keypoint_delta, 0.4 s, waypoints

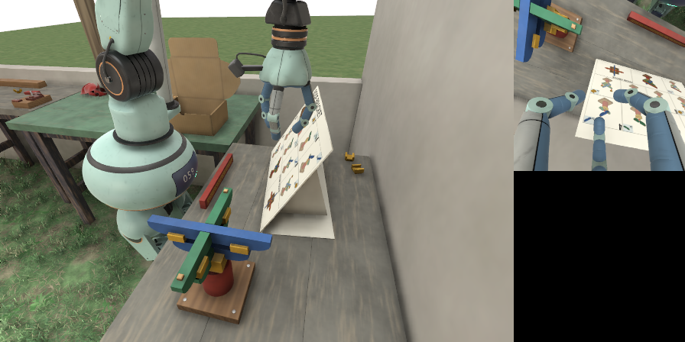R 44 228 482, -5 100 0, 37 2 93, 47, tips 0 -31 147, 27 16 147, -27 16 147. Base. Camera 527, -1 57 82, 100 3 0

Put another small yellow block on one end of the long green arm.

R593500609491500513517500488t500500500i500500500m500500500 B500500500
